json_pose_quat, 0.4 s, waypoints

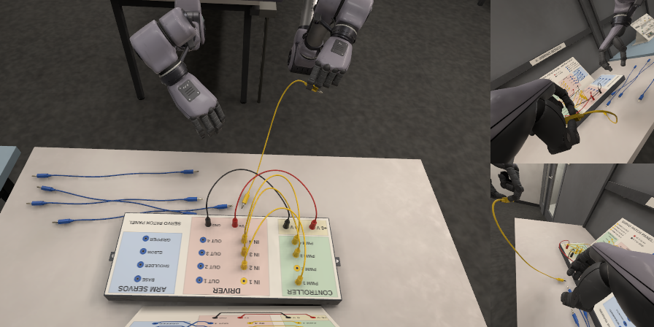R 695 -101 240, -15 17 -97, 70 72 2, 32, tips 14 24 125, 23 70 126, 5 70 126, -13 70 122, -33 71 109. L 599 157 270, 25 -24 -94, -89 32 -32, 0, tips 15 -35 108, 22 -55 110, 5 -45 62, -12 -43 55, -28 -40 51. Base. Camera 1286 -33 839, -61 3 -79, -1 100 4
{"right": {"position": [0.695, -0.101, 0.240], "rotation": [0.101, -0.373, -0.921, -0.053], "gripper": 0.032, "thumb": [0.014, 0.024, 0.125], "index": [0.023, 0.070, 0.126], "middle": [0.005, 0.070, 0.126], "ring": [-0.013, 0.070, 0.122], "little": [-0.033, 0.071, 0.109]}, "left": {"position": [0.599, 0.157, 0.270], "rotation": [0.033, -0.557, 0.811, -0.172], "gripper": 0.000, "thumb": [0.015, -0.035, 0.108], "index": [0.022, -0.055, 0.110], "middle": [0.005, -0.045, 0.062], "ring": [-0.012, -0.043, 0.055], "little": [-0.028, -0.040, 0.051]}, "base": [0.000, 0.000, 0.000]}

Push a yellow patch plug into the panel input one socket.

{"right": {"position": [0.700, -0.092, 0.196], "rotation": [0.110, -0.364, -0.923, -0.058], "thumb": [0.015, 0.023, 0.125], "index": [0.022, 0.069, 0.126], "ring": [-0.012, 0.070, 0.122]}, "left": {"position": [0.616, 0.125, 0.358], "rotation": [0.102, -0.478, 0.842, -0.231], "thumb": [0.019, -0.052, 0.099], "index": [0.021, -0.038, 0.097], "little": [-0.027, -0.040, 0.051]}}
